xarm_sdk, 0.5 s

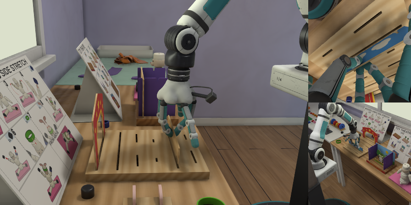R 581 97 72, 4 0 -100, 99 -15 4, 2, tips 0 -4 145, 112 -36 129, 6 10 146, -6 10 145, -112 -36 129. Base. Camera 811 851 399, -21 -93 -30, -98 22 2
arm.set_servo_cartesian([580.5, 96.9, 72.1, 178.0, -0.2, 81.6])
arm.set_gripper_position(12)
arm.move_thumb(0.0, -4.3, 145.4)
arm.move_index(111.9, -36.2, 129.2)
arm.move_middle(6.1, 9.8, 145.8)
arm.move_ring(-6.0, 9.8, 145.3)
arm.move_little(-111.9, -36.2, 129.3)
base.move(0.0, 0.0, 0.0)

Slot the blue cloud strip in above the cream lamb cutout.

arm.set_servo_cartesian([577.7, 55.1, 149.1, 178.5, -0.3, 81.6])
arm.set_gripper_position(5)
arm.move_thumb(0.0, 15.3, 131.7)
arm.move_index(112.1, -36.2, 129.0)
arm.move_middle(-2.9, -4.1, 135.8)
arm.move_ring(3.9, -4.8, 133.9)
arm.move_little(-112.1, -36.2, 129.0)
base.move(0.0, 0.2, 0.0)
